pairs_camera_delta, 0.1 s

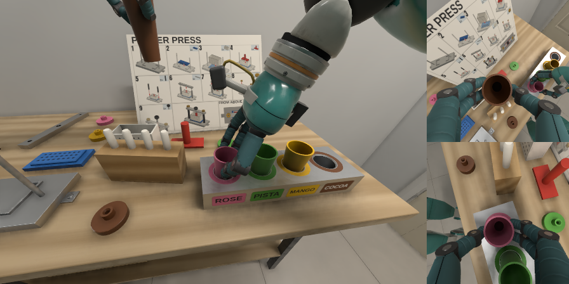R 26 32 251, -38 72 58, 14 -58 80, 34, tips 0 -25 145, 12 27 147, -12 25 146. L -118 -212 226, 32 52 79, 72 41 -56, 33, tips 0 25 145, 12 -25 146, -12 -25 146. Base. Head 21 36. Camera 255, 0 -81 -59

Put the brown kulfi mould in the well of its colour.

R: position x=+0 y=-1 z=-1 rotation rx=-0.1 ry=+0.0 rz=+0.0 grip=-1 thumb thumb_x=+0 thumb_y=-1 thumb_z=+0 index index_x=+0 index_y=+1 index_z=+0 middle middle_x=+0 middle_y=+1 middle_z=+0 | L: position x=+0 y=+0 z=+0 grip=-15 thumb thumb_x=+0 thumb_y=-17 thumb_z=-6 index index_x=+0 index_y=+15 index_z=-4 middle middle_x=+0 middle_y=+13 middle_z=-4 | base forward=+0 left=+0 turn_left=+0.0 | head pan=-0.1 tilt=-0.1
